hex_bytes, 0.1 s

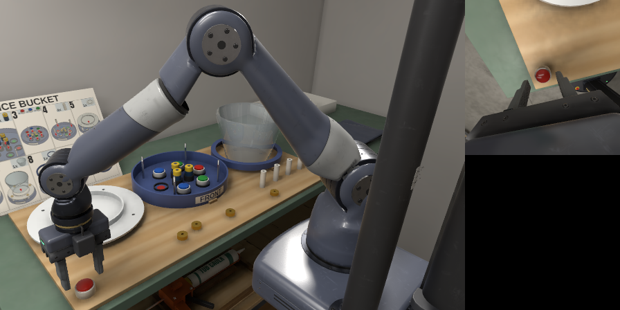R -270 522 538, -1 100 0, 71 1 70, 55. Base. Camera 583, 2 42 91, 100 -4 0

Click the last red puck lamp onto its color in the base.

7FE80B8717DF7FB7FE807800800800
